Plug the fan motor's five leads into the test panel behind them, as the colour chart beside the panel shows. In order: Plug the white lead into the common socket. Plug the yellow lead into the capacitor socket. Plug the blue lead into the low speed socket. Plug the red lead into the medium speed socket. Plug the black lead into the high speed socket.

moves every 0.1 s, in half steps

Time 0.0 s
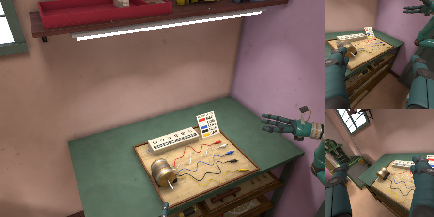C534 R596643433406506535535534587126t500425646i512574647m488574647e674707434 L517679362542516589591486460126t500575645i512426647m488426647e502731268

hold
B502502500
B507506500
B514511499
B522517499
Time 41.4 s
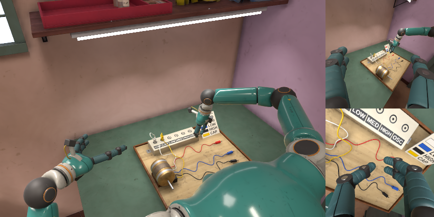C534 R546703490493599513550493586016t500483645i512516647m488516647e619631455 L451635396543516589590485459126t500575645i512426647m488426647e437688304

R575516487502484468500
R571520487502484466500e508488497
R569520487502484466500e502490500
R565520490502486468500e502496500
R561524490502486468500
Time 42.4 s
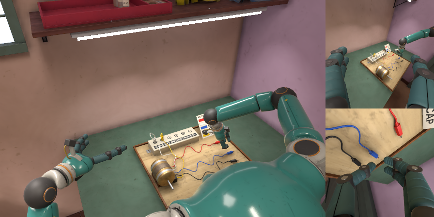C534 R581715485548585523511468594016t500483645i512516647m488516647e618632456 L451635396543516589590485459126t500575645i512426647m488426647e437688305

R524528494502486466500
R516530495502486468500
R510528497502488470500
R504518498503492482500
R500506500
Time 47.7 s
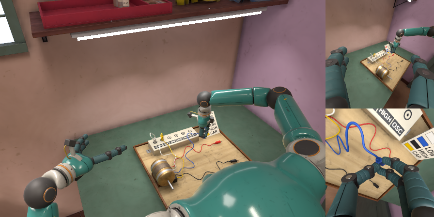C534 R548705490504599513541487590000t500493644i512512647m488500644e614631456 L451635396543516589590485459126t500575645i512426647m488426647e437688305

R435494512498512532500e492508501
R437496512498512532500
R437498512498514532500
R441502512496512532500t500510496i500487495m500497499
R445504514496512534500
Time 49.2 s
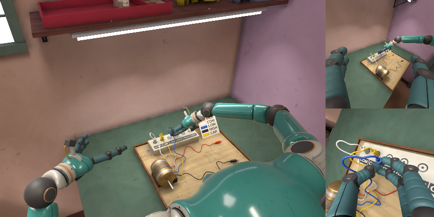C534 R514708499433572517559537572000t500493644i512511647m488500644e617651454 L451635396543516589590485459126t500575645i512426647m488426647e437688305

hold
hold
hold
hold
R493504511504500498500
R487508521506500498500
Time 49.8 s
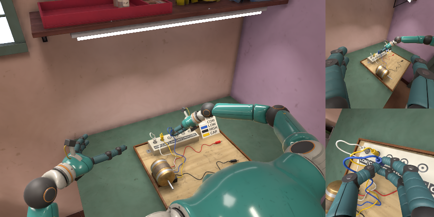C534 R513709500433572518559536572000t500493644i512511647m488500644e617651454 L451635396543516589590485459126t500575645i512426647m488426647e437688305

R487510521508500497500
R489512517508500495500
R493512511508500495500
R496512504506500498500
R500512502504500500500
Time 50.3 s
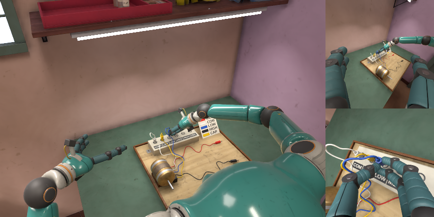C534 R511712503435573523560530575000t500493644i512511647m488500644e612653454 L451635396543516589590485459126t500575645i512426647m488426647e437688304

R500512502
R500512502
R500512500
R500510500
R500512500
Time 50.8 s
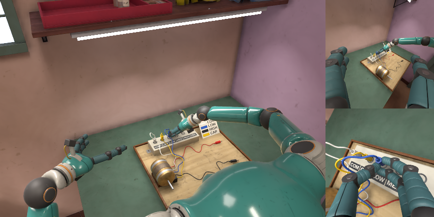C534 R511714504435572523560529575000t500493644i512511647m488500644e612654454 L451635396543516589590485459126t500575645i512426647m488426647e437688304

R502516498t500515492i500482492m500493496
R502518498t500518490i500480491m500491495
Rt500520489i500478490m500489494
Rt500522487i500476488m500487493
Rm500488493
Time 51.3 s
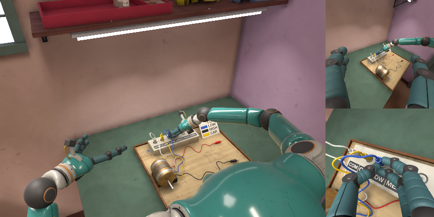C534 R511716504435572524559529575000t500494644i512511647m488498643e612655453 L451635396543516589590485459126t500575645i512426647m488426647e437688304

hold
hold
R500504500t500515492i500483492m500495497
R500500500t500501499i500495497m500507502
R500498500t500491501i500503499m500516503
R498496500t500489502i500504499m500515503
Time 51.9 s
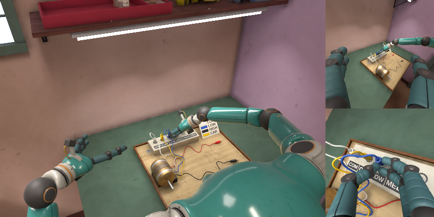C534 R511716504435573523560529575002t500490644i512512647m488507645e612655453 L451635396543516589590485459126t500575645i512426647m488426647e437688304

R498492500496506500500t500489502i500504499
R496488502490510503500t500494501i500503500
R496488504488512505500t500499500
R496490502490512505500t500501500
R498494502
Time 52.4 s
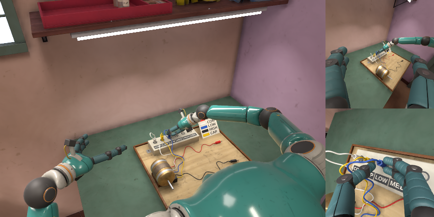C534 R510713504435573523565536567015t500483645i512515646m488514646e611654454 L451635396543516589590485459126t500575645i512426647m488426647e437688305

R500498500498502500500
R500500500
Rt500504500i500497500m500496500
Rt500505500i500496500
Rt500505500m500495500
Rt500505500i500496500m500495500
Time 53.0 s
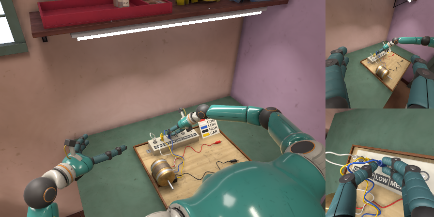C534 R510713504435573523565537566007t500488645i512512646m488511646e611654454 L451635396543516589590485459126t500575645i512426647m488426647e437688305

Rt500505500i500496500m500495500
Rt500505500i500496500m500495500
Rt500499500i500496500m500501500
Ri500496500m500501499
Rt500507497i500497499m500495498
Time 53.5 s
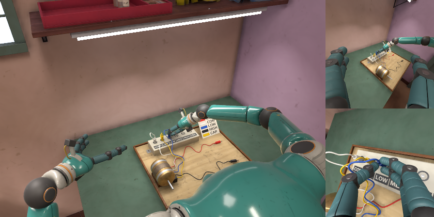C534 R510712504435573523565537566002t500489646i512508647m488509647e611654454 L451635396543516589590485459126t500575645i512426647m488426647e437688305

Ri500497498m500494498
R500502500t500509497i500497498m500494498
R500508498t500506498m500496499
R502516498
R504522498
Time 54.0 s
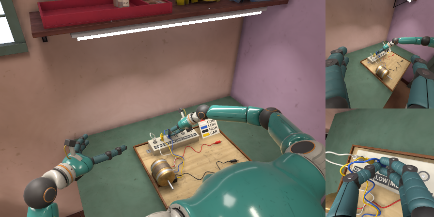C534 R510713504435572524565537566000t500494645i512509646m488504645e611654454 L451635396543516589590485459126t500575645i512426647m488426647e437688305

R504528498t500505498i500495498m500498499
R506534498t500506497m500497499
R506538498t500505499i500497499m500499500
R506542498m500499500
R506548498t500505499
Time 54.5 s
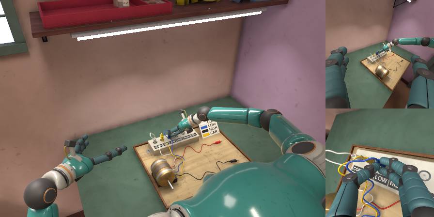C534 R510714504434571524564537567000t500492645i512508646m488503645e612656453 L451635396543516589590485459126t500575645i512426647m488426647e437688304

hold
hold
R496512500t500506498i500496499
Rt500507497m500501501e492498501
Ri500495498m500500501
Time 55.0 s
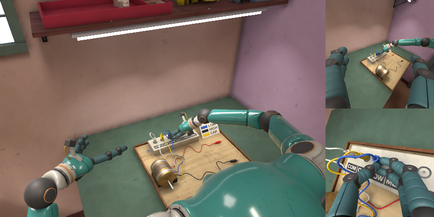C534 R512718504435572524565537566000t500493645i512508646m488501644e612657453 L451635396543516589590485459126t500575645i512426647m488426647e437688305

Rt500508496i500494498m500499500
R496512500
R498502500t500510495i500493497m500498499
R500494500
R498492500t500511495i500491497m500496499
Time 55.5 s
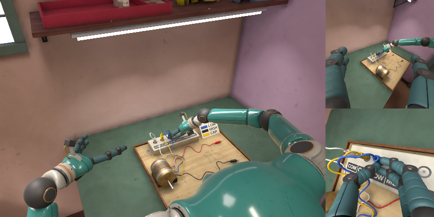C534 R512718503436573523565537566000t500494645i512508646m488502644e612656453 L451635396543516589590485459126t500575645i512426647m488426647e437688304

Rt500512494i500490496m500495498
Ri500489495
Rt500513494i500487495m500494497
Rt500510495i500490496m500495497
R500498500t500503499i500497499m500498500
R500500500t500499500i500501500m500501500
Rt500497500i500502500m500502500
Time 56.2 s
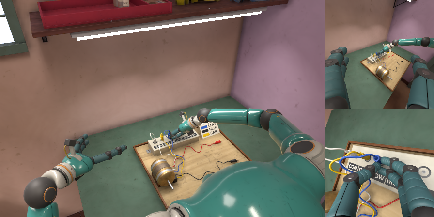C534 R512717503435573523565537566000t500494645i512510647m488502645e612656453 L451635396543516589590486459126t500575645i512426647m488426647e437688305

Rt500496500i500503500m500503500
R500500498t500495500i500504500m500505500
R502498498t500490500i500507499m500511501
R508494497i500504499m500510501
R512490495t500494500m500509501
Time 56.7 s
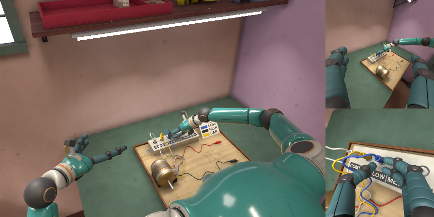C534 R512716503435573523565537566012t500485645i512516646m488511645e613655453 L451635396543516589590485459126t500575645i512426647m488426647e437688305

R518486495m500505501
R522480493500498498500i500500501
R522476495501494486500
R520472495500488474500
R522474497500486468500
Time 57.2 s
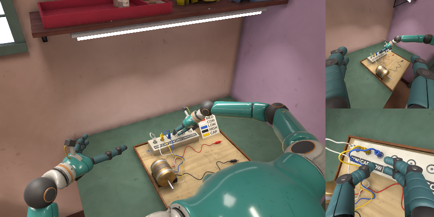C534 R517710501442579521565530570017t500483645i512517647m488515646e616649454 L451635396543516589590485459126t500575645i512426647m488426647e437688305

R526478498502486466500
R532482500502486466500
R538484502502484466500
R542488501500484468500e484464505
R544490501500486468500
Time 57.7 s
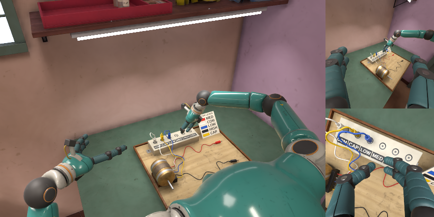C534 R529705501469594516560507579017t500483645i512516647m488515646e612639456 L451635396543516589590485459126t500575645i512426647m488426647e437688305

R548492503502486466500
R550498503502486466500
R550500503502486468500
R552504503502486468500
R554506502502486466500
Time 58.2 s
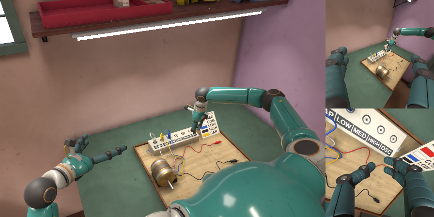C534 R544705502497599515548488587017t500483645i512516647m488515646e609634457 L451635396543516589590485459126t500575645i512426647m488426647e437688304

R552508503500486466500
R552512505500486466500
R552512505502486468500
R548514503502486468500
R546518503502484468500
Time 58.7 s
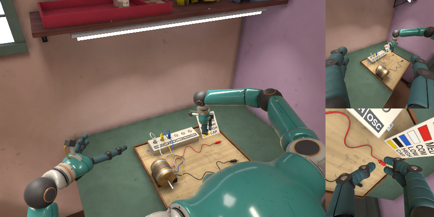C534 R558709503526595518530474592017t500483645i512516647m488516646e606633457 L451635396543516589590485459126t500575645i512426647m488426647e437688305

R544522503502484468500e480502501
R542524501502486466500
R536524502502486466500
R532526502502486468500
R526528500502486468500
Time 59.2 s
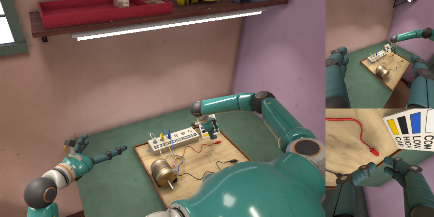C534 R570715504551582525508467594017t500483645i512516647m488516646e600636457 L451635396543516589590485459126t500575645i512426647m488426647e437688304

R520530501502486468500
R514532499502486468500
R508530499502488470500
R502518500501492482500
hold
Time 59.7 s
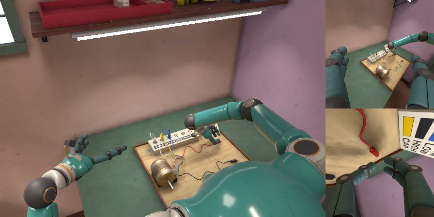C534 R572721504566568532490466593017t500483645i512516647m488516646e591644455 L451635396543516589590485459126t500575645i512426647m488426647e437688304

hold
R500502500500500500500
R500502500
R500502500
R502512500500498500500
R504522500
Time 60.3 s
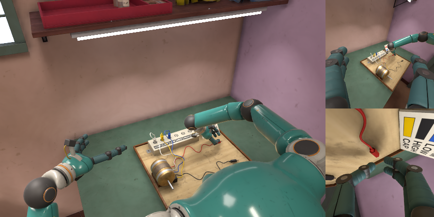C534 R573722504566568532490466593017t500483645i512516647m488516646e590645455 L451635396543516589590485459126t500575645i512426647m488426647e437688304

R504524500
R500520500
R500518500
R500516500
hold
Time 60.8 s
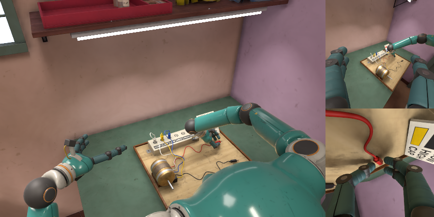C534 R573728504566568533489466593017t500483645i512516647m488516646e589648454 L451635396543516589590485459126t500575645i512426647m488426647e437688304

hold
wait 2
R498500500t500500501
R496502500500498502500t500503500i500495499m500496500
Rt500504500i500494499
Rt500504500i500494500m500495500
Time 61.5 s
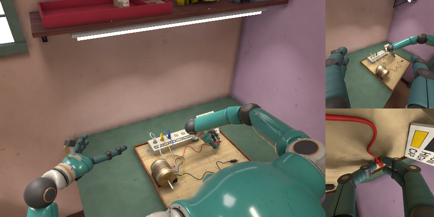C534 R572728504565568533489466593012t500485645i512513647m488513646e589648454 L451635396543516589590485459126t500575645i512426647m488426647e437688304

Rt500504500i500495500m500495500
Rt500504500i500495500m500495500
Rt500499500i500501500m500495500
Rm500495500
Rt500505498i500494498m500497499
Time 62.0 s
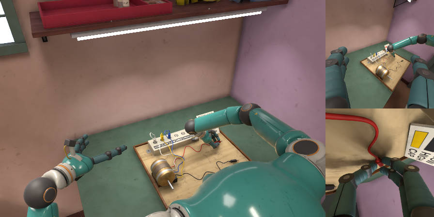C534 R572728504565568533489466593006t500486645i512512647m488506647e589649454 L451635396543516589590485459126t500575645i512426647m488426647e437688304

Rt500516493i500486494m500491495
Rt500525487i500479490m500485491
Rt500525486i500477489m500484491
Rt500521488i500476488
Rt500521488i500477489m500490495
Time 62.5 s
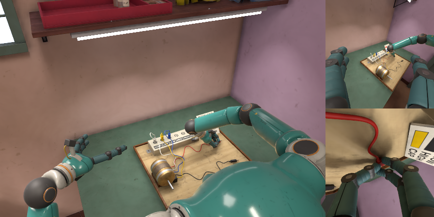C534 R573728504565568533489466593000t500493643i512511647m488498642e590649454 L451635396543516589590485459126t500575645i512426647m488426647e437688304

hold
hold
R500494502
R500486502
R498478500e500480504
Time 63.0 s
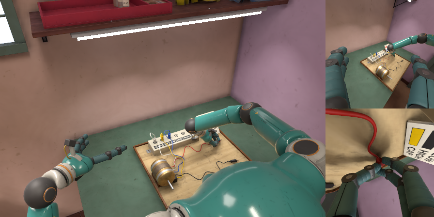C534 R572726505565568533489466593000t500494643i512511647m488499643e590648454 L451635396543516589590485459126t500575645i512426647m488426647e437688304

R496472500498502502500
R490464501497506512500
R486458499498510524500
R482458499498514532500
R478460499496514532500
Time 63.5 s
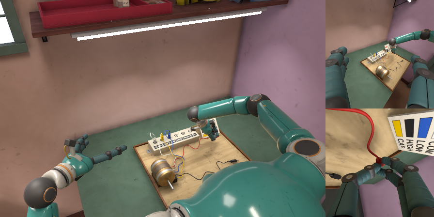C534 R569716504553580527503467594000t500494643i512511647m488499643e596639456 L451635396543516589590485459126t500575645i512426647m488426647e437688305

R474464500496514532500
R470466498496514532500
R466470498496514532500
R462472498496514532500e520480501
R460476497496512532500
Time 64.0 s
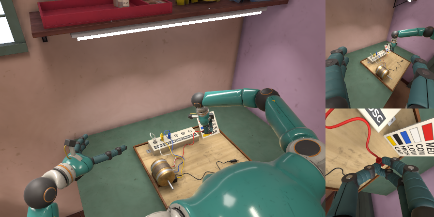C534 R560709503531593519522474594000t500494643i512511647m488499643e604633457 L451635396543516589590485459126t500575645i512426647m488426647e437688304

R460480497498512532500
R458484497496514532500
R456486497496514532500
R456488497496514532500
R456492497496514532500
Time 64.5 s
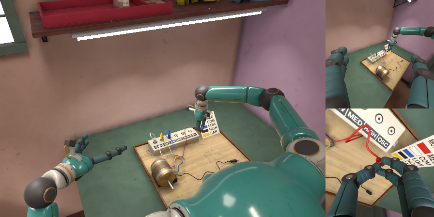C534 R547704502504599513540486591000t500494643i512511647m488499643e608633457 L451635396543516589590485459126t500575645i512426647m488426647e437688305

R456496499496514532500
R458498499498512532500
R460500499498512532500
R460500499496514532500
R464504500496514532500e518516497
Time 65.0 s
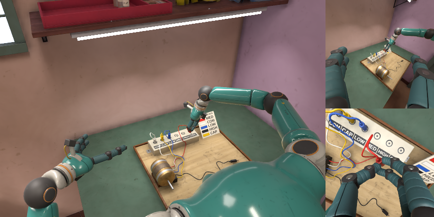C534 R534704502473595511554505584000t500494643i512511647m488499643e613637456 L451635396543516589590485459126t500575645i512426647m488426647e437688305

R466506500498514532500e520518497
R468508502498514532500e522524495
R472512502496512532500e522530495
R476512504496512534500e526530492
R480516503496514534500
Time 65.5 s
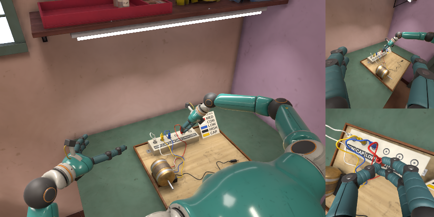C534 R525706502446583514559526576000t500494643i512511647m488499643e618644455 L451635396543516589590485459126t500575645i512426647m488426647e437688304

R486514505498514532500
R492516505498512530500
R496510504497508520500
R498504502
hold
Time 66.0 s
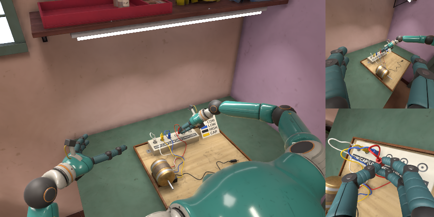C534 R523708504433573517559538571000t500494643i512511647m488499643e623651453 L451635396543516589590485459126t500575645i512426647m488426647e437688305

hold
R493504511508500497500
R487508519514500497500
R485510519516500497500
R489512515516500497500
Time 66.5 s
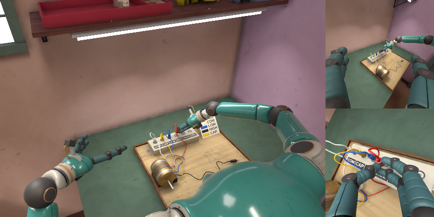C534 R521710507435572524560529575000t500494643i512511647m488499643e620651453 L451635396543516589590485459126t500575645i512426647m488426647e437688305

R493514509516500497500
R496514504512500497500
R498510502508500497500
R500510500
R500512500
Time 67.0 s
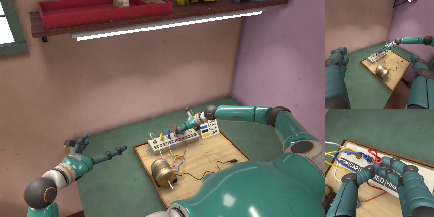C534 R520713508436571529560522577000t500494643i512511647m488499643e619652453 L451635396543516589590485459126t500575645i512426647m488426647e437688305

R500514500
R500512500
R502516500
R502520498
R504522498
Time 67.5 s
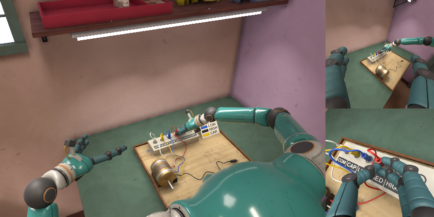C534 R520716508436571530560522577000t500494643i512511647m488499643e619654453 L451635396543516589590485459126t500575645i512426647m488426647e437688304

R502522498
R504526498
R504530498
R504534498
R506538496
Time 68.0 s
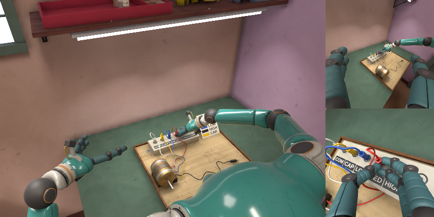C534 R520718508435570530560522577000t500494643i512510647m488499643e619655452 L451635396543516589590485459126t500575645i512426647m488426647e437688304

R504532496
R502534496
hold
hold
R502524498
R502514498
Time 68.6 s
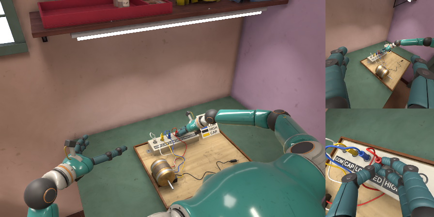C534 R520718508435570530560522577000t500494643i512510647m488499643e619656452 L451635396543516589590485459126t500575645i512426647m488426647e437688304

R500506500e496490504
R500498500e496488504
R500498500
hold
hold
hold
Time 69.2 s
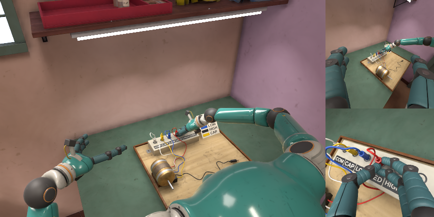C534 R521717508436571529560522577000t500494643i512510647m488499643e619654453 L451635396543516589590486459126t500575645i512426647m488426647e437688305

R500502500t500515492i500482492m500492496
R500504500t500505498i500494498m500497499
Rt500499500i500501500m500501500
Rt500498500i500502500m500502500
R498500500t500497500i500503500m500503500
R500496498t500496500i500504500m500504500
R504490498t500492501i500505499m500511502
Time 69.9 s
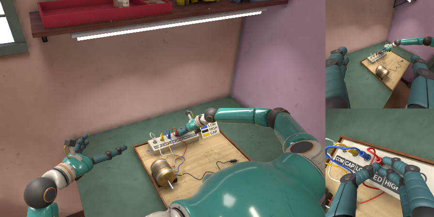C534 R521717508436571529560522577000t500491643i512514647m488502643e619654453 L451635396543516589590485459126t500575645i512426647m488426647e437688305

R510488495t500493502i500503500m500512503
R518486493i500501500m500511503
R523482490500500498500t500497501
R521478489499498486500t500498501
R517474489498494472500m500502501
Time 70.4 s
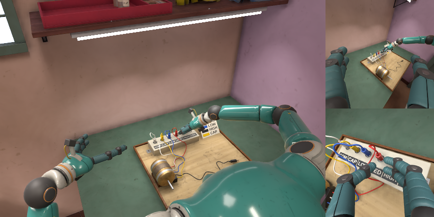C534 R525712506439574529561520577015t500484645i512516647m488515646e624649453 L451635396543516589590485459126t500575645i512426647m488426647e437688305

R519474487498494464500
R527478484498494462500
R535482482498494464500
R539484477498496464500e488458505
R542488473498496464500
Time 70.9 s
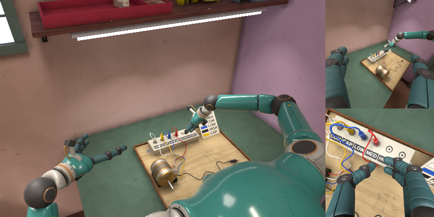C534 R534707501466590525560501580016t500483646i512516647m488516647e620638455 L451635396543516589590485459126t500575645i512426647m488426647e437688305

R548488471498496462500
R554496468496496462500
R556496466496494464500
R560500464496494464500
R562504464496496464500
